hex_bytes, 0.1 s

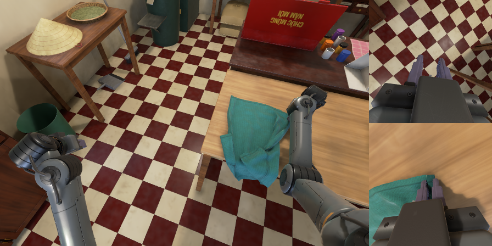R 536 711 512, 16 97 20, 78 0 -62, 12. L -384 566 283, -12 86 49, 92 -9 39, 32. Base. Head -32 56. Camera 1508, 0 83 56, 100 0 0

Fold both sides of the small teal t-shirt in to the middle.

8007EC800800800800EF9800800800800800800A95800800800800800
